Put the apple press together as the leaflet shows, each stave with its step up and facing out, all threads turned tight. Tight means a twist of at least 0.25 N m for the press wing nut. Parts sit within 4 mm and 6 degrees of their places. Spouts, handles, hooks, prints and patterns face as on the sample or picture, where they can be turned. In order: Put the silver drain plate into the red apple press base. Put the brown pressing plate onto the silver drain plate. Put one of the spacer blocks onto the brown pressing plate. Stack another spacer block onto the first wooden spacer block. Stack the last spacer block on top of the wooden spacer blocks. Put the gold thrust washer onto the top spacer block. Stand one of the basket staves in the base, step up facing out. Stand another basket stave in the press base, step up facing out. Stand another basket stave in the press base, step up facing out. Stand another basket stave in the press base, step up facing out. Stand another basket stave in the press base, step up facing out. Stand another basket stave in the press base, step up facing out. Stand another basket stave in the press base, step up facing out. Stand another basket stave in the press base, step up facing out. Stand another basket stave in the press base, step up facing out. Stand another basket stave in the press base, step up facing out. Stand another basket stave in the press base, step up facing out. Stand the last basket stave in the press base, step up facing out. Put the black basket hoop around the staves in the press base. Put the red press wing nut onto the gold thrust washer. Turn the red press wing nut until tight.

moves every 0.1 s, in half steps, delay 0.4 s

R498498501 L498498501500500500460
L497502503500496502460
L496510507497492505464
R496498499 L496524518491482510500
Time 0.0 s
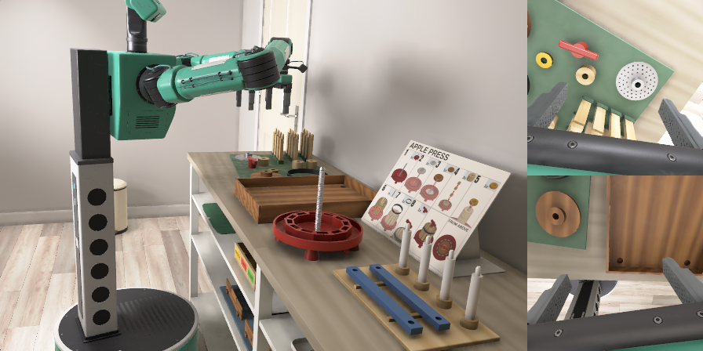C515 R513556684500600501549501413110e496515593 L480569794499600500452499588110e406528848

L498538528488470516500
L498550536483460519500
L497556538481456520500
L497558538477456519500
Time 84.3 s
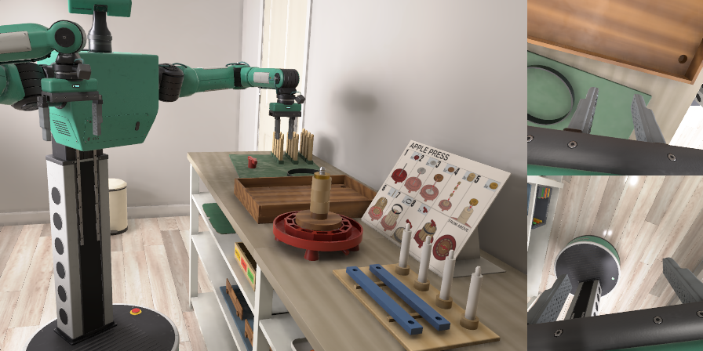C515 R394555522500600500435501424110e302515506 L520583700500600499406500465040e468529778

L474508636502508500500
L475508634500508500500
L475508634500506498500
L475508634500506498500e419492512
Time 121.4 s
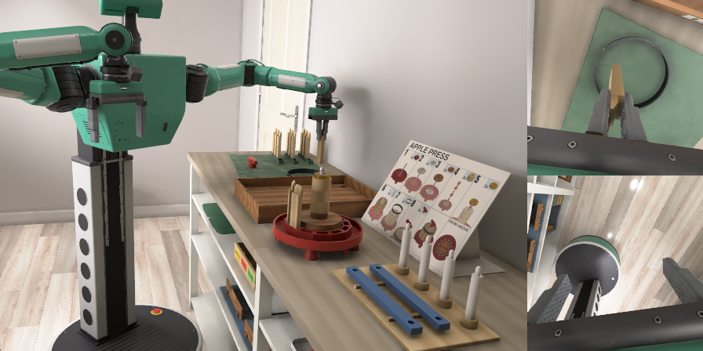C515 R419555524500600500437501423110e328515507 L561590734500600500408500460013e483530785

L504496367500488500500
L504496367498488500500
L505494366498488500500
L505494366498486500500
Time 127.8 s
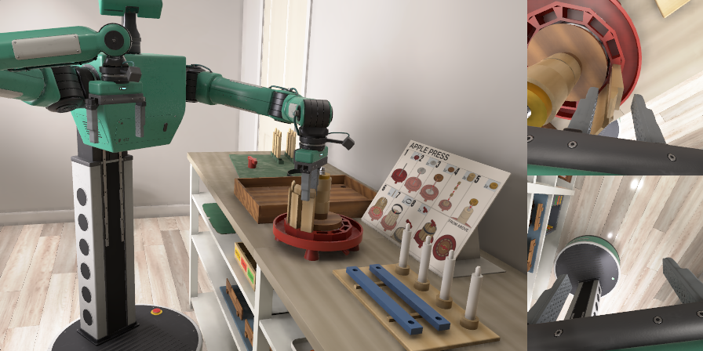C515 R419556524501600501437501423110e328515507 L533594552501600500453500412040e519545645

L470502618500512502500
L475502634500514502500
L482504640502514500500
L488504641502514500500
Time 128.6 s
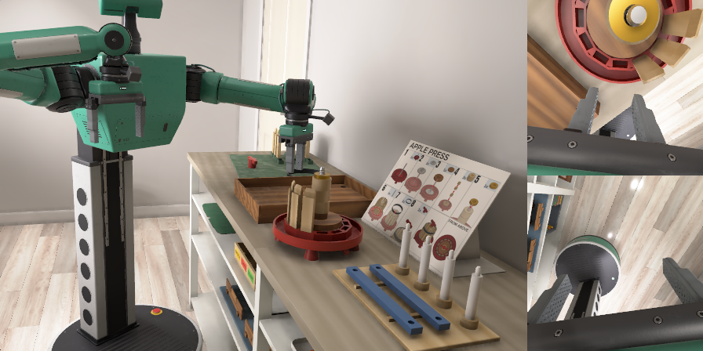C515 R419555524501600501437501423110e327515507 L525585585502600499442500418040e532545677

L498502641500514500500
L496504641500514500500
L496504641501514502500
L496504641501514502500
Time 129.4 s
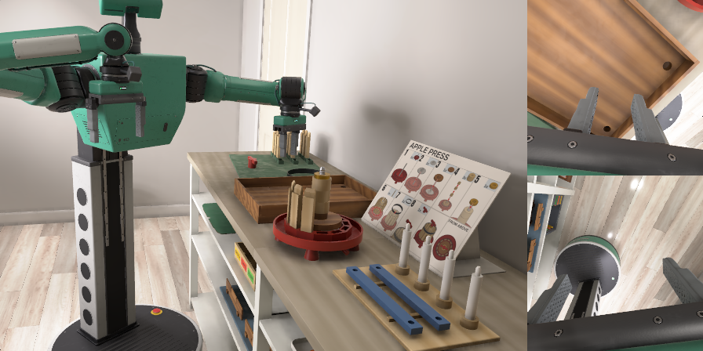C515 R419555524501600501437501423110e328515507 L523587643501600499428500431040e526545736

L496502639502512500500
L495502636502514500500
L497502637500514500500e371452577
L497502637500514500500e370460564
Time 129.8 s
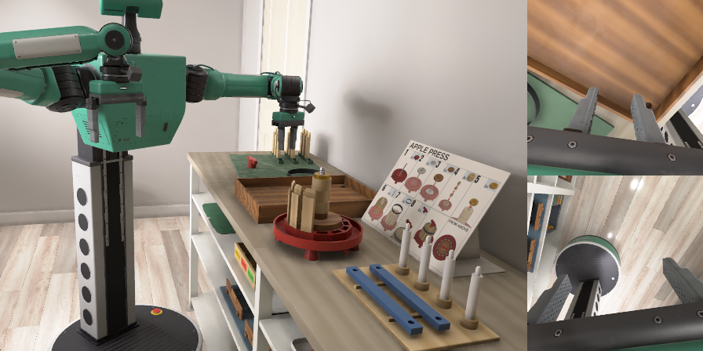C515 R419555524500600500437501423110e328515507 L523588672500600499421500439040e508539765

L496502639500512500500e373468550
L497502637502512499500
L497502637502514499500
L497504637502514500500
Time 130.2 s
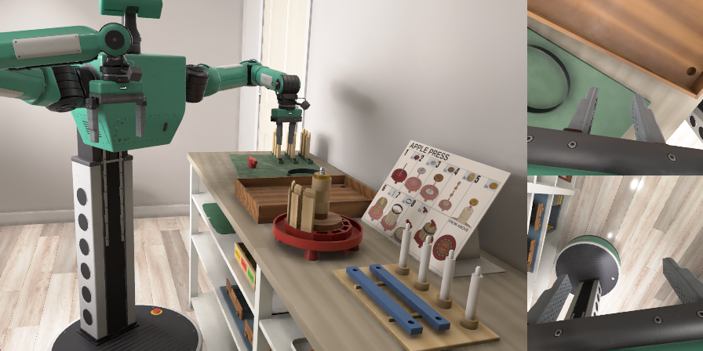C515 R419555524500600500437501423110e328515507 L523588705500600499415500448040e475526788

L497502637500514500500e409488512
L495502636500514498500e418498508
L494502638502514499500e431500504
L496502639502514500500e446496502
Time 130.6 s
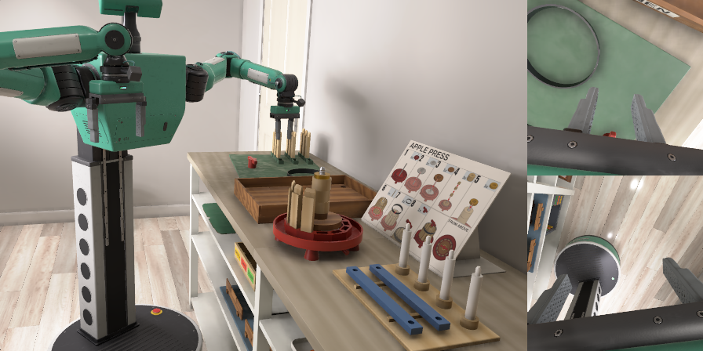C515 R419555524500600500437501423110e328515507 L522589734500600500410500456040e450519795

L497502637502514500500e457498500
L497502637502514499500e465504500
L497502637500514498500e475508500
L497502635500514500500e487510501
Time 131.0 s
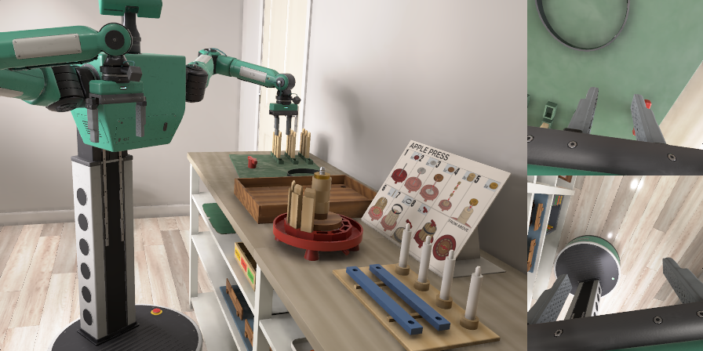C515 R419555524501600500437501423110e328515507 L522590759500600500407500464040e438519796

L498502625502512500500e500512502
L499502609502510500500e506510501
L498500578502508499500e508510502
L499500549502506499500e504506501
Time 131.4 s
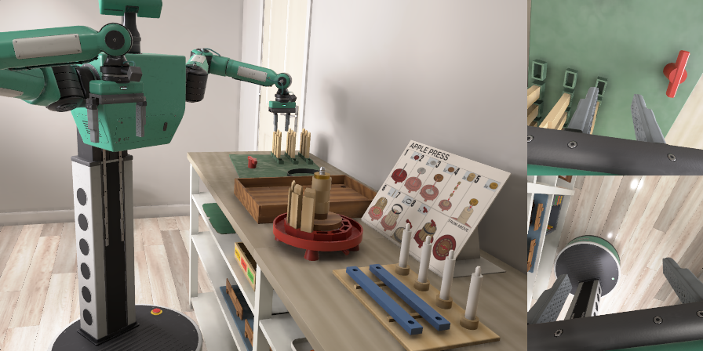C515 R419555524500600500437501423110e328515507 L521591792500600499403500475040e430520796

L499498522
L499498506
hold
hold
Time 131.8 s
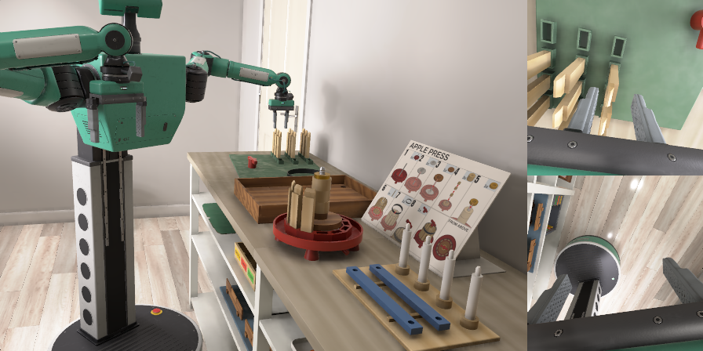C515 R419555524500600500437501423110e328515507 L521591811500600499402500481040e430522797

hold
hold
L497498497
hold
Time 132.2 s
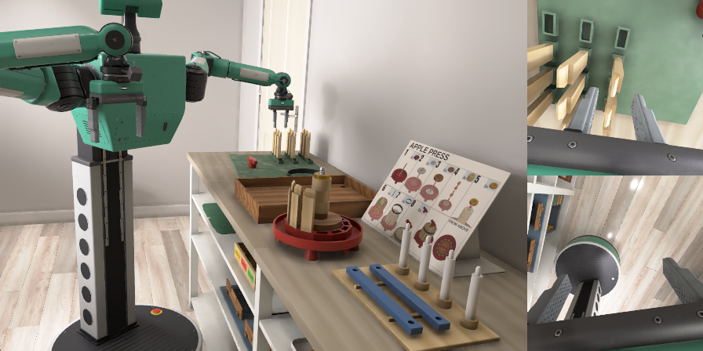C515 R419555524500600500437501423110e328515507 L521591814500600500402500482040e431522797

L497498497
L496498499
hold
hold
L498508500
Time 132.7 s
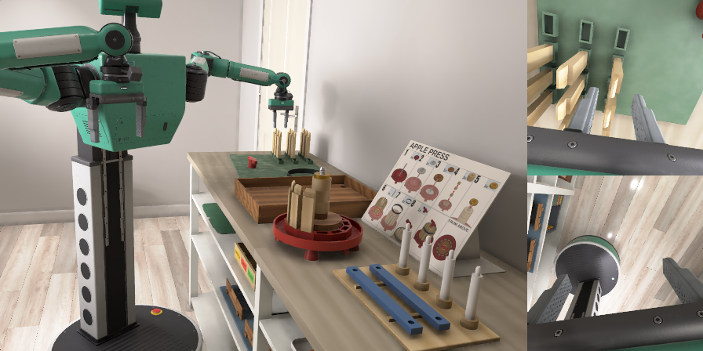C515 R419555524500600500437501423110e328515507 L521591813500600500402500482040e431522797

L496520499
L496540499
L496554501500502502500
L498552501
L498540501500500500500e508518502
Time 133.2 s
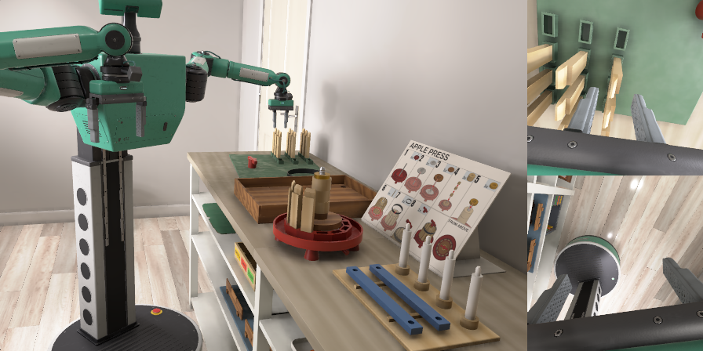C515 R419555524500600500437501423110e328515507 L521593813500600500402500482040e431523797

L498528500e500520502
L496518499e500514502
Le502502500
L498502500
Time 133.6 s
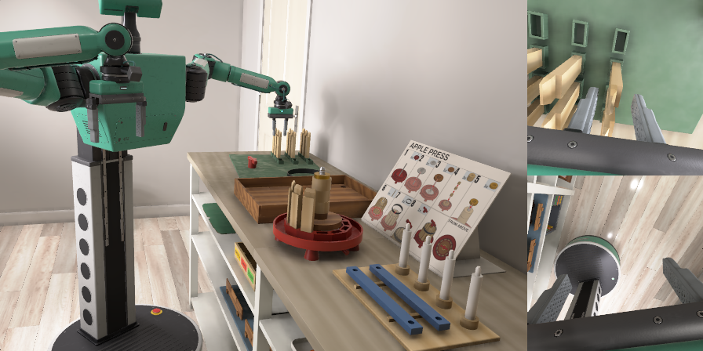C515 R419555524500600500437501423110e328515507 L521603813499600500401499483040e433526797

hold
L498498500500500500460
L498498501
hold
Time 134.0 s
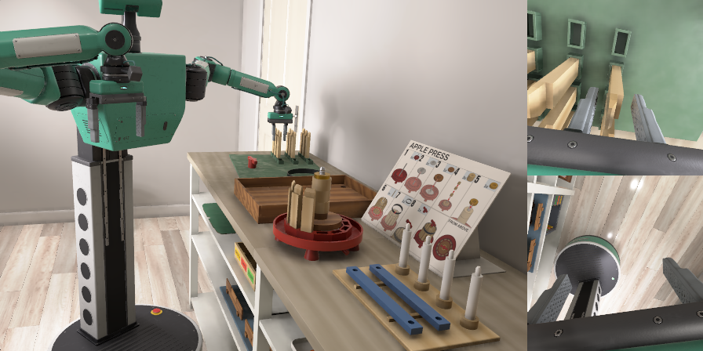C515 R419555524500600500437501423110e328515507 L521607813500600500402500483040e433528797

hold
hold
hold
L496484499
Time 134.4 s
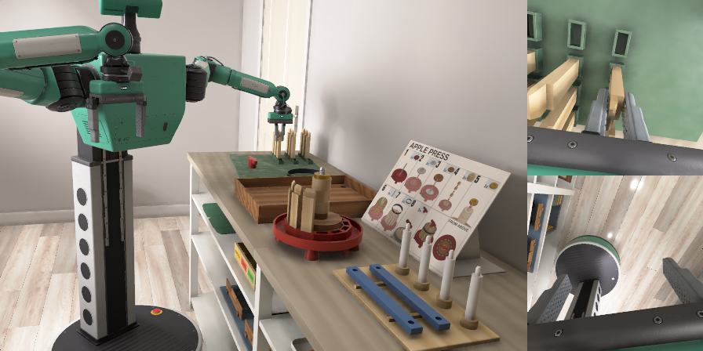C515 R419555524500600500437501423110e328515507 L521607813499600500402499483013e433528797

L496466499
L497442493
L501428480500498500500
L507438450500492500500e497478497
L514460423498488500500e502488499
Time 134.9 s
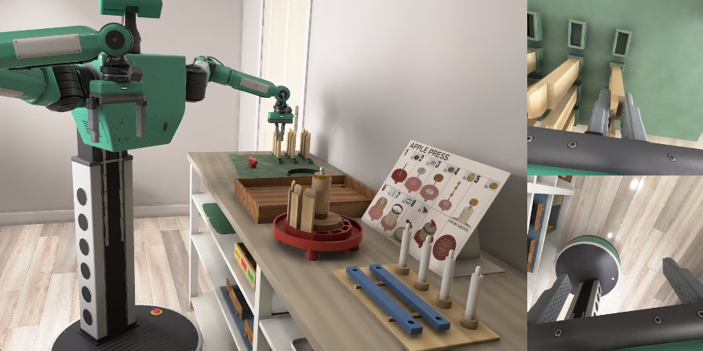C515 R419555524500600500437501423110e328515507 L521605813499600500402499483013e432526797

L520480396498484500500e513490499
L522490378500482500500e523490499
L525496368500480500500e539496499
L525496366498480500500
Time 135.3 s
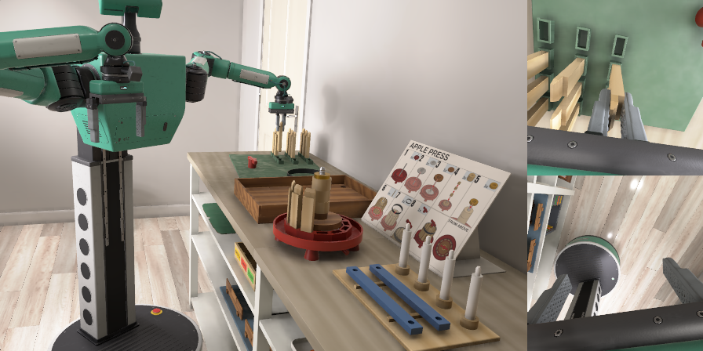C515 R419555524500600500437501423110e328515507 L522593808500600500402500480013e431522797

L525496368498480500500
L525496368498480500500e565500495
L525496368498480500500e574508493
L525494368498480500500e583516489
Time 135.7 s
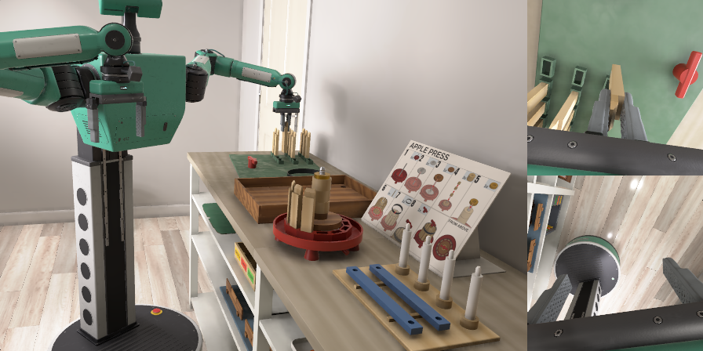C515 R419555524500600500437501423110e328515507 L527591784500600501405500468013e436520796

L525494368498480500500e592518483
L525496368500480500500e600520476
L524496370500480500500e603526471
L525496368498480500500e608534461
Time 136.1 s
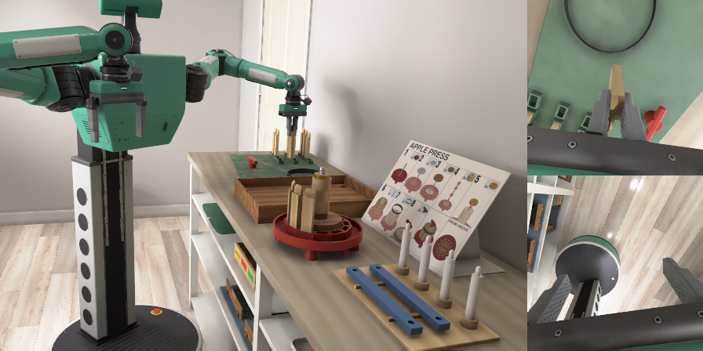C515 R419555524500600500437501423110e328515507 L533590753500600500412500453013e454521795

L525494368498480500500
L525494368500480500500
L527494369500480500500
L527494369498480500500
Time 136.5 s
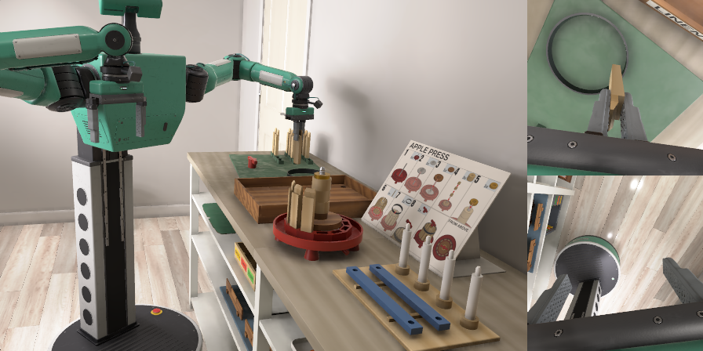C515 R419555524500600500437501423110e328515507 L538590728500600501418500442013e470525790

L525496368498480500500
L524494370500480500500
L525494368500480500500
L525494368498480500500e582530388
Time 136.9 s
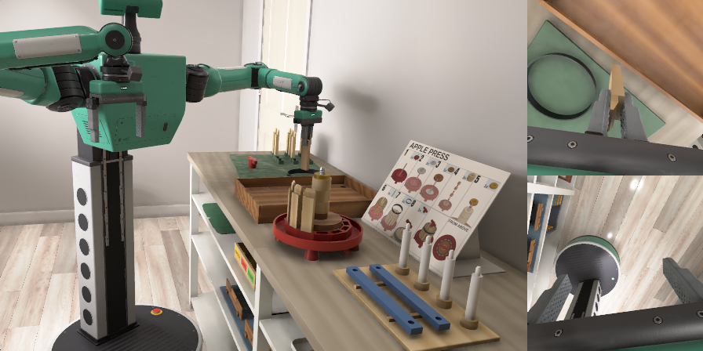C515 R419555524500600500437501423110e328515507 L545590697500600500429500430013e499535774

L525496368498480500500e572522383
L525494368500482498500e566518374
L524494370500482498500
L526494371498480500500
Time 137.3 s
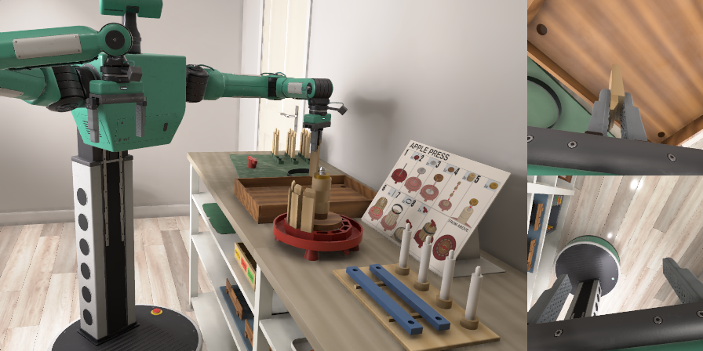C515 R419555524500600500437501423110e328515507 L550589672500600500439500421013e514541758

L526494371498480500500
L525496368499480498500
L525496368500480498500
L526496371500480500500
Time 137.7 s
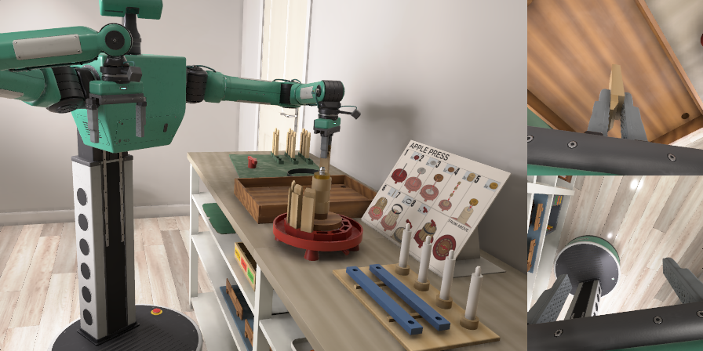C515 R419556524500600500437501423110e328516507 L555589644500600501450500413013e528545732

L524494370498480500500
L518496371499480498500
L504494369499480498500
L487496370499478498500
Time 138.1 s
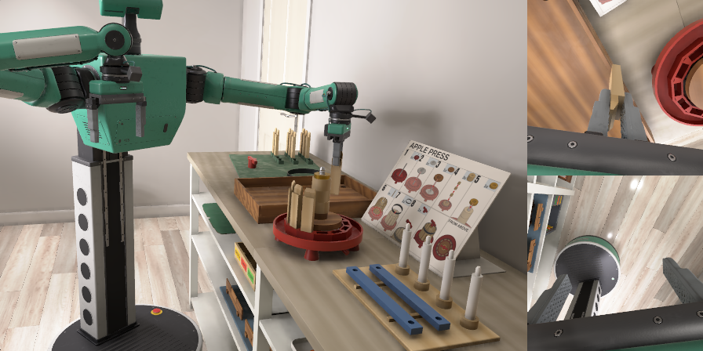C515 R419555524500600500437501423110e328516507 L562588612500600501466501406013e534546696

L468496373499478498500
L452496380499478498500
L435496390498478500500
L426496405498480500500
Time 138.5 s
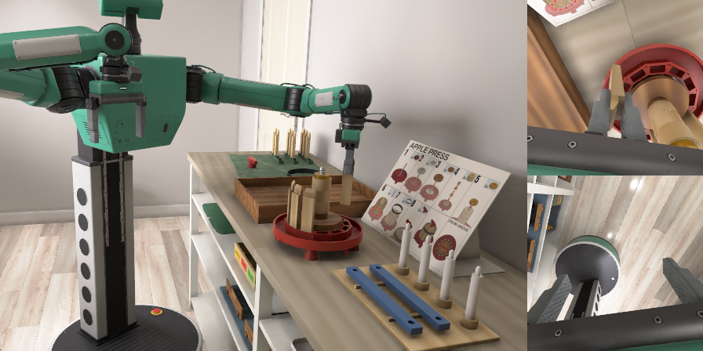C515 R419555524500600500437501423110e328516507 L564587588500600501478500402013e531544674

L432502429500486500500
L445510452500490500500
L469520476
L487526493498496500500
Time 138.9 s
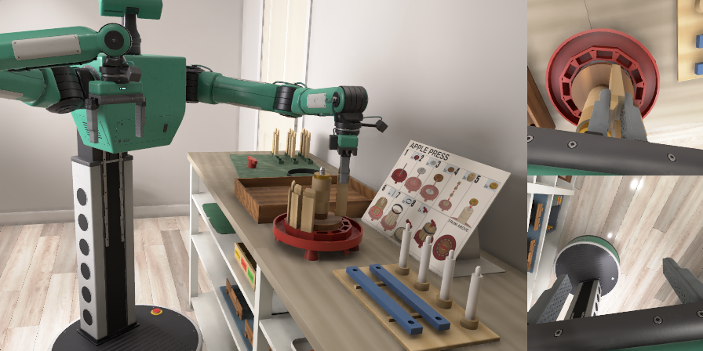C515 R419556524500600500437501423110e328516507 L555587562500600500494500400013e521542649

L498518501
hold
hold
hold
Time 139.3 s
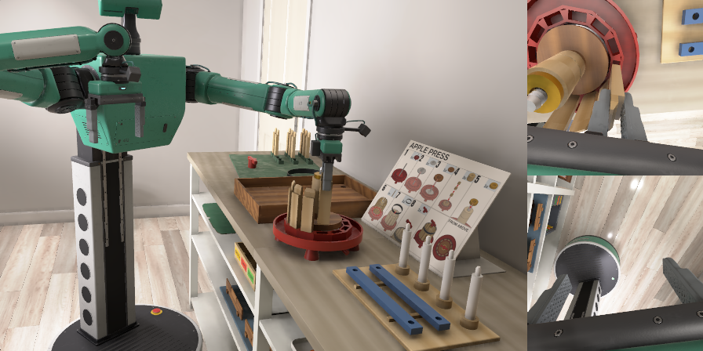C515 R418556524501600500437501423110e328516507 L543590549501600501503501400013e515543638

hold
hold
L502498509
hold
